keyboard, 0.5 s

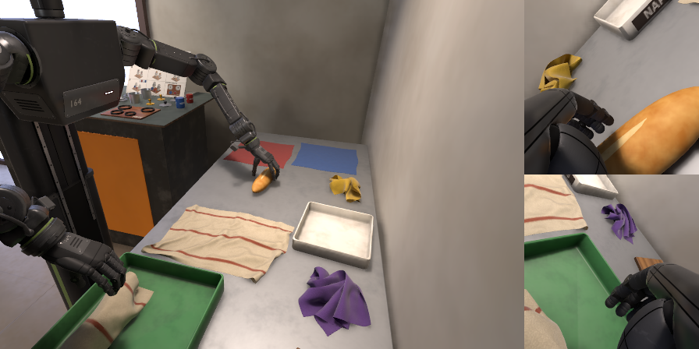R -287 437 380, 0 100 -1, 100 0 9, 52, tips 12 7 104, 18 71 106, 3 72 105, -10 72 102, -23 74 92. L 23 545 998, 5 100 -2, -91 5 40, 76, tips 12 5 105, 18 -83 106, 3 -84 105, -11 -84 102, -24 -83 88. Base. Camera 1383, 1 48 88, 100 -3 0

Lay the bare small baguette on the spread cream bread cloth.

R> x1 L> d1 f11 s1 x1
